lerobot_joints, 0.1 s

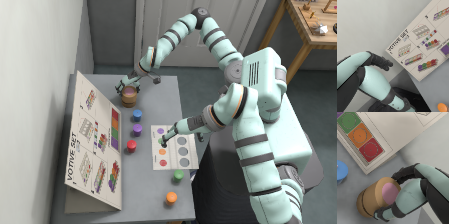R joints 84 95 -67 121 87 -64 68, 543 -300 872, 0 0 -100, 99 13 0, 58, tips 13 3 105, 20 74 105, 5 74 105. L joints 150 71 -73 107 149 -126 115, 433 129 1194, 0 0 -100, -100 0 0, 81, tips 13 10 103, 18 -89 104, 3 -90 105. Torso joints 125. Camera 610 512 1881, -18 -56 -81, -98 14 12
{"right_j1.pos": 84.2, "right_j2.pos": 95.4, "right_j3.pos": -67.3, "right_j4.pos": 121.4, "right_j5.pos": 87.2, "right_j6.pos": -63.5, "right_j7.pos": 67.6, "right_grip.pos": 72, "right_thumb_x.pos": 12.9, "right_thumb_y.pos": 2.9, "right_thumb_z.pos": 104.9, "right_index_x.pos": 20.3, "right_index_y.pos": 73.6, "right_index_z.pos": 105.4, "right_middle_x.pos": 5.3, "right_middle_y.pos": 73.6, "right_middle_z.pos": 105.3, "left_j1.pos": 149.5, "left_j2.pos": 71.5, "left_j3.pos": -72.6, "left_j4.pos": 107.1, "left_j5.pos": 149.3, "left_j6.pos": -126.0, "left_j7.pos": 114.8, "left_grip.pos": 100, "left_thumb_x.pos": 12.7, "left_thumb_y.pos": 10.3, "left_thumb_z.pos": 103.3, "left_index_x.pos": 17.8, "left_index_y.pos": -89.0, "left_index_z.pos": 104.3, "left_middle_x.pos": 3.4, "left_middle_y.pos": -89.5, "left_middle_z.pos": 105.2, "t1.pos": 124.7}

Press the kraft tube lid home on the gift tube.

{"right_j1.pos": 83.3, "right_j2.pos": 95.2, "right_j3.pos": -67.6, "right_j4.pos": 121.5, "right_j5.pos": 85.7, "right_j6.pos": -62.7, "right_j7.pos": 68.0, "right_grip.pos": 53, "right_thumb_x.pos": 13.6, "right_thumb_y.pos": 15.7, "right_thumb_z.pos": 104.6, "right_index_x.pos": 19.1, "right_index_y.pos": 66.5, "right_index_z.pos": 105.4, "right_middle_x.pos": 5.2, "right_middle_y.pos": 67.5, "right_middle_z.pos": 104.8, "left_j1.pos": 149.6, "left_j2.pos": 71.5, "left_j3.pos": -72.6, "left_j4.pos": 107.1, "left_j5.pos": 149.3, "left_j6.pos": -126.0, "left_j7.pos": 114.8, "left_grip.pos": 100, "left_thumb_x.pos": 12.7, "left_thumb_y.pos": 10.3, "left_thumb_z.pos": 103.3, "left_index_x.pos": 17.8, "left_index_y.pos": -89.0, "left_index_z.pos": 104.3, "left_middle_x.pos": 3.4, "left_middle_y.pos": -89.5, "left_middle_z.pos": 105.2, "t1.pos": 124.7}
